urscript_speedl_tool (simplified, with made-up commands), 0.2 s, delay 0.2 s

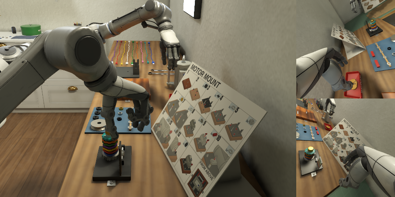R -44 313 543, 2 100 2, 77 -3 64, 50, tips 13 17 133, 25 84 135, 7 84 135, -11 44 71. L 91 341 1160, 1 100 -2, -38 2 92, 60, tips 12 -13 134, 25 -89 136, 7 -89 136, -11 -44 71. Base. Camera 536, 1 40 92, 100 -2 0

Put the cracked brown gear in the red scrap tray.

halt
